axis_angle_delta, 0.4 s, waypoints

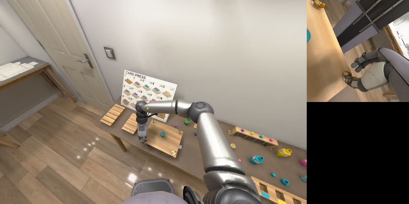R 384 23 884, 1 0 -100, -100 10 -1, 20, tips 13 23 104, 20 56 105, 5 55 105, -8 34 55. Base. Head -5 49. Camera 129 -8 1496, 66 -6 -75, -9 -100 0

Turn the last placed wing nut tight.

position: 0.3 0.2 0.5; rotation: -0.01 0.00 1.00 65.4; gripper: 2.1; thumb: 0.0 0.0 0.0; index: 0.0 0.0 0.0; middle: 0.0 0.0 0.0; ring: 0.0 0.0 0.0
base: 0.0 0.0 0.0
